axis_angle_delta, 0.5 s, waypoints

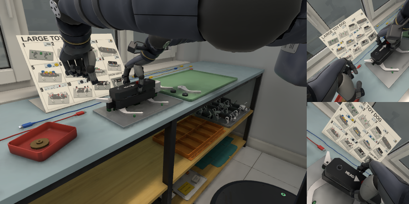R 617 3 803, 5 -4 -100, 90 -43 6, 52, tips 15 13 124, 24 80 126, 6 80 125, -10 43 56, -22 42 51. L 651 226 871, -11 -13 -99, -76 65 0, 12, tips 18 -28 107, 18 -66 108, 7 -43 74, -10 -40 66, -21 -39 60. Base. Camera 337 670 1024, 27 -89 -37, -96 -29 2

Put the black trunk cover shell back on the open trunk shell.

right position: -0.1 0.1 -0.7; rotation: -0.22 0.19 0.96 0.1; gripper: 3.7; thumb: 0.3 3.4 -0.9; index: -0.1 -1.7 -0.3; middle: -0.1 -1.7 -0.4; ring: 0.0 0.0 0.0; little: 0.1 0.0 0.0
left position: 0.0 0.0 0.0; gripper: 1.2; thumb: 0.0 0.0 0.0; index: 0.0 0.0 0.0; middle: 0.0 0.0 0.0; ring: 0.0 0.0 0.0; little: 0.0 0.0 -0.1
base: 0.0 0.0 0.0
